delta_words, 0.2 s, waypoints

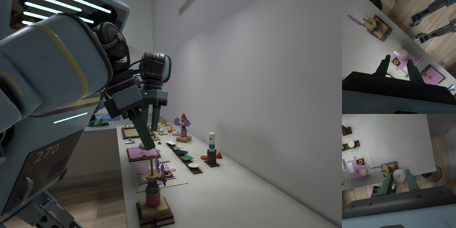R -55 124 395, 35 93 10, 29 -1 -96, 35. L -77 144 615, -11 99 -12, -69 1 72, 46. Base. Camera 359, 0 17 99, 100 2 0

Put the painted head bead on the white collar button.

R right 11 down 35 away 69 tipaway 0 close 4 L left 12 down 21 away 95 ccw 17 B500500500
